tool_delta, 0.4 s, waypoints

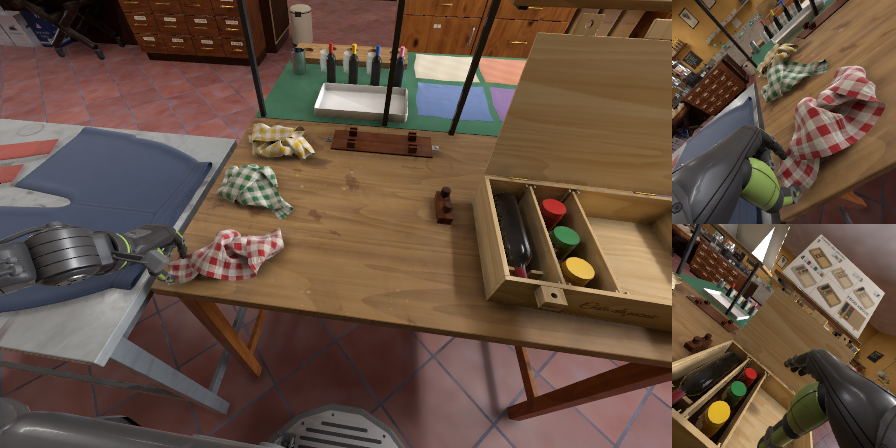R 492 302 241, 2 91 41, 2 -41 91, 96, tips 15 -12 123, 21 106 124, 4 106 125, -13 107 122, -28 104 102. L -326 510 319, 0 100 2, -11 2 -99, 24, tips 15 -20 125, 15 -74 126, 6 -44 74, -10 -41 65, -22 -39 60. Base. Head 8 50. Camera 529, 0 77 64, 100 0 0

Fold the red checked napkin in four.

R500499500t500500500i500500500r500500500 L500500505500500501500t500500500i500499500m500501499r500500500l501500499 B500500500 E500500
